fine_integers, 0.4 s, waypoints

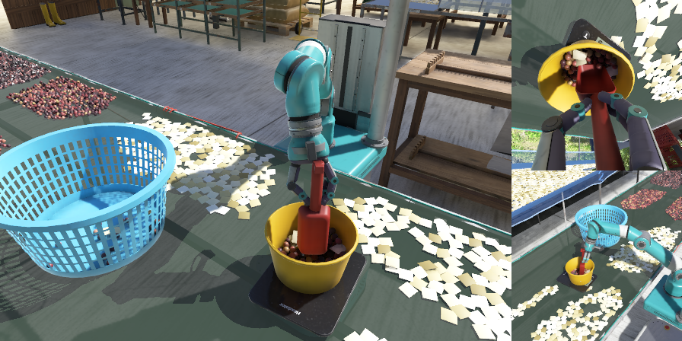R 545 277 170, 16 30 -94, -68 73 12, 10, tips 0 -12 121, 10 8 122, -10 16 122. Camera 1053 545 608, -65 -52 -55, -62 79 -2
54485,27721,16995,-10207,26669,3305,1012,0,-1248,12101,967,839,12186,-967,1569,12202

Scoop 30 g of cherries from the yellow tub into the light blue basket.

54436,27728,16973,-10165,26669,3272,0,0,499,11289,967,413,11988,-967,-932,10894
